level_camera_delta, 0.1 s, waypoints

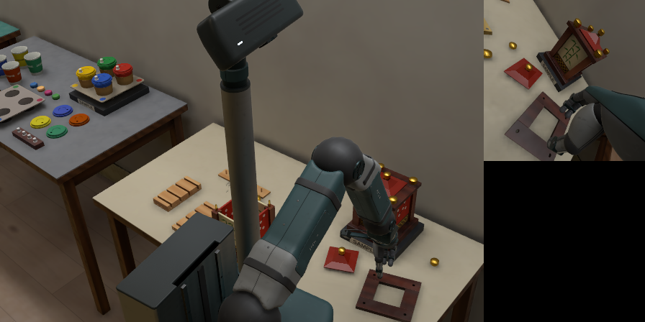R 302 1228 1169, -1 98 -22, 47 20 86, 50, tips 15 14 124, 24 80 125, 6 79 126. Base. Camera 1361, -4 59 81, 100 7 0

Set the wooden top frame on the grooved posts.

R520540530508495490499t500500500i500500501m500500500 B501500500
